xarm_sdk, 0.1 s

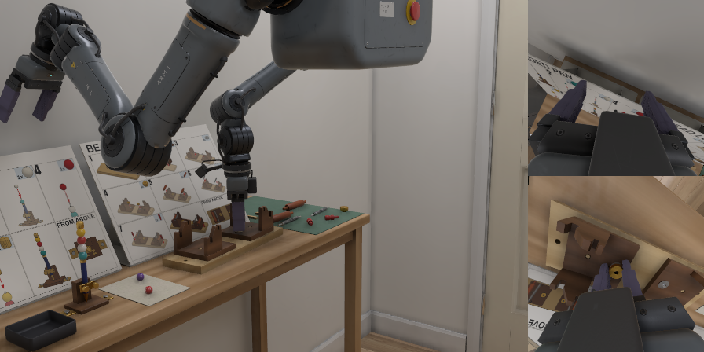R 376 -112 48, 0 0 -100, -63 77 0, 23. L 614 291 344, 48 21 -85, 26 -96 -8, 94. Base. Camera -584 1007 464, 61 -77 -20, -79 -61 -2
right.set_servo_cartesian([376.0, -111.8, 47.6, 179.9, -0.1, -140.8])
right.set_gripper_position(207)
left.set_servo_cartesian([614.1, 291.3, 344.1, -174.4, -31.0, 12.4])
left.set_gripper_position(850)
base.move(0.0, 0.0, 0.0)

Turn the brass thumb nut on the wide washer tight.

right.set_servo_cartesian([376.2, -110.5, 47.6, 179.9, -0.1, -167.8])
right.set_gripper_position(0)
left.set_servo_cartesian([614.3, 291.4, 344.2, -174.3, -31.0, 12.4])
base.move(0.1, 0.0, 0.0)
